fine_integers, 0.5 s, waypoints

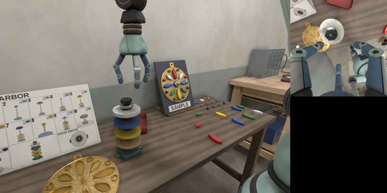R 379 217 328, 0 0 -100, -72 -69 0, 85, tips 0 -51 147, 44 25 147, -44 25 146. Base. Camera -69 425 440, 82 -46 -33, -49 -87 -1
37937,21691,32761,-28868,12349,-7,8544,0,-5115,14661,4371,2511,14705,-4380,2535,14643,0,0,0

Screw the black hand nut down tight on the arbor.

29848,17439,34848,-28912,12366,59,8963,0,-5271,14654,4575,2637,14689,-4598,2649,14626,-88,6,-2
